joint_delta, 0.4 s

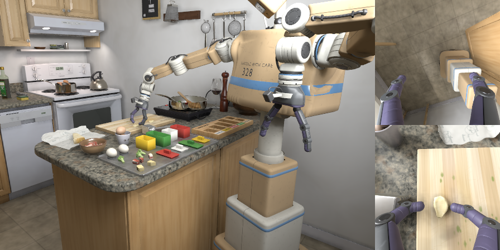R joints 51 69 -80 21 -50 39 130, 317 -715 949, 41 10 -91, 23 -97 0, 47, tips 0 -32 130, 0 31 130. L joints 114 48 -102 133 -84 16 -95, 294 284 1140, 0 0 -100, 0 -100 0, 126, tips 0 75 146, 0 -74 147. Torso joints 659. Base. Camera 912 747 1376, -53 -81 -27, -84 54 1

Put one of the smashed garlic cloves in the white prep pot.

R489461375452634594617493t500503500i500496500 L500499500500500500501500
